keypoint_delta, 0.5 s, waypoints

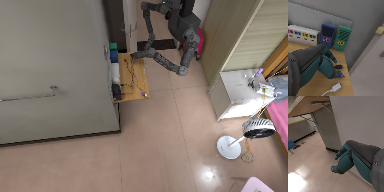R 89 1811 1622, 32 67 -67, -91 0 -42, 14, tips 15 27 124, 15 68 126, 6 43 74, -10 40 66. L -70 1499 1354, -29 67 68, 92 0 40, 19, tips 15 -23 124, 15 -71 126, 6 -43 74, -10 -41 66. Base. Camera 2357, 1 87 50, 100 -1 0

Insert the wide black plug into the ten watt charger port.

R500500500504500502496500498t500499500i499500500m500500500r500500500 L473528513474500494486500490t500500500i500500500m500500499r500500500 B500500500
